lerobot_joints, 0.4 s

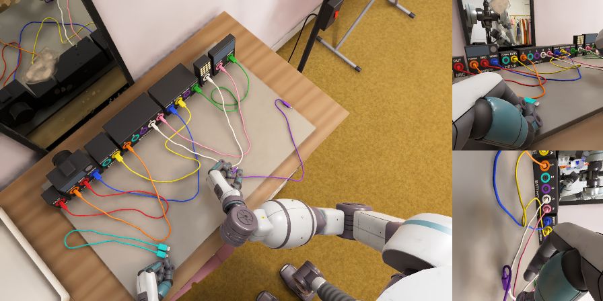R joints 32 13 -43 126 -45 -103 -3, 551 -126 59, 16 -75 -64, 98 18 3, 8, tips 21 38 153, 23 78 155, 9 54 92. L joints 2 14 19 126 64 -64 -14, 484 239 -6, 14 -55 -82, -94 18 -29, 0, tips 46 -81 125, 28 -55 79, 8 -50 80. Torso joints 481. Base. Camera 374 84 1095, 22 -22 -95, -70 -71 0
{"right_j1.pos": 31.7, "right_j2.pos": 12.9, "right_j3.pos": -42.8, "right_j4.pos": 126.1, "right_j5.pos": -44.5, "right_j6.pos": -103.0, "right_j7.pos": -2.6, "right_grip.pos": 7, "right_thumb_x.pos": 20.8, "right_thumb_y.pos": 37.8, "right_thumb_z.pos": 153.0, "right_index_x.pos": 23.3, "right_index_y.pos": 78.5, "right_index_z.pos": 154.9, "right_middle_x.pos": 8.8, "right_middle_y.pos": 54.1, "right_middle_z.pos": 92.5, "left_j1.pos": 1.7, "left_j2.pos": 14.2, "left_j3.pos": 18.5, "left_j4.pos": 125.9, "left_j5.pos": 64.3, "left_j6.pos": -64.3, "left_j7.pos": -14.2, "left_grip.pos": 0, "left_thumb_x.pos": 46.3, "left_thumb_y.pos": -80.7, "left_thumb_z.pos": 125.5, "left_index_x.pos": 28.3, "left_index_y.pos": -55.3, "left_index_z.pos": 79.2, "left_middle_x.pos": 7.7, "left_middle_y.pos": -49.8, "left_middle_z.pos": 79.8, "t1.pos": 481.4, "forward.pos": 0.0, "left.pos": 0.0, "turn_left.pos": 0.0}

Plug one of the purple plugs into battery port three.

{"right_j1.pos": 29.6, "right_j2.pos": 12.2, "right_j3.pos": -42.5, "right_j4.pos": 123.5, "right_j5.pos": -45.8, "right_j6.pos": -99.6, "right_j7.pos": -0.8, "right_grip.pos": 7, "right_thumb_x.pos": 20.1, "right_thumb_y.pos": 37.8, "right_thumb_z.pos": 152.9, "right_index_x.pos": 22.6, "right_index_y.pos": 79.2, "right_index_z.pos": 154.8, "right_middle_x.pos": 8.8, "right_middle_y.pos": 54.2, "right_middle_z.pos": 92.6, "left_j1.pos": 1.8, "left_j2.pos": 13.9, "left_j3.pos": 18.4, "left_j4.pos": 124.4, "left_j5.pos": 65.3, "left_j6.pos": -63.9, "left_j7.pos": -15.3, "left_grip.pos": 0, "left_thumb_x.pos": 42.7, "left_thumb_y.pos": -80.5, "left_thumb_z.pos": 126.2, "left_index_x.pos": 28.3, "left_index_y.pos": -55.2, "left_index_z.pos": 79.1, "left_middle_x.pos": 7.7, "left_middle_y.pos": -49.6, "left_middle_z.pos": 82.7, "t1.pos": 480.8, "forward.pos": 0.0, "left.pos": 0.0, "turn_left.pos": 0.0}
